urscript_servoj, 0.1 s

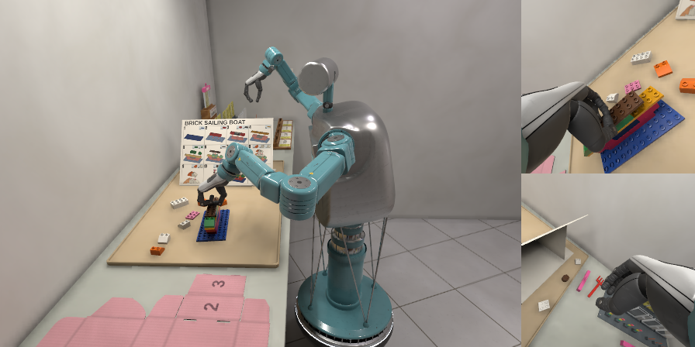R joints 131 70 -66 114 91 -110 49, 424 -350 324, 0 0 -100, 99 -14 0, 16, tips 15 31 124, 21 63 125, 4 62 125. L joints 90 69 -72 125 57 -80 63, 515 294 79, 1 0 -100, -99 -11 -1, 0, tips 18 -40 102, 20 -53 103, 6 -43 70. Torso joints 216. Base. Camera 241 1240 617, 10 -91 -40, -100 -8 -5
servoj([2.2884, 1.2163, -1.1457, 1.9845, 1.5910, -1.9249, 0.8632]) # right
rq_move(211) # right
set_thumb([0.015, 0.031, 0.124]) # right
set_index([0.021, 0.063, 0.125]) # right
set_middle([0.004, 0.062, 0.125]) # right
servoj([1.5722, 1.1963, -1.2607, 2.1812, 0.9957, -1.3890, 1.0945]) # left
rq_move(255) # left
set_thumb([0.018, -0.040, 0.102]) # left
set_index([0.020, -0.053, 0.103]) # left
set_middle([0.006, -0.043, 0.070]) # left
set_torso([0.216])
set_base([0.000, 0.000, 0.0000])

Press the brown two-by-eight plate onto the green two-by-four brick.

servoj([2.2929, 1.2157, -1.1430, 1.9826, 1.5935, -1.9288, 0.8624]) # right
set_middle([0.004, 0.063, 0.125]) # right
servoj([1.6397, 1.1861, -1.2852, 2.1704, 1.0462, -1.4152, 1.0837]) # left
rq_move(246) # left
set_thumb([0.017, -0.031, 0.108]) # left
set_index([0.018, -0.062, 0.108]) # left
set_middle([0.006, -0.043, 0.074]) # left
set_base([0.000, 0.000, 0.0001])
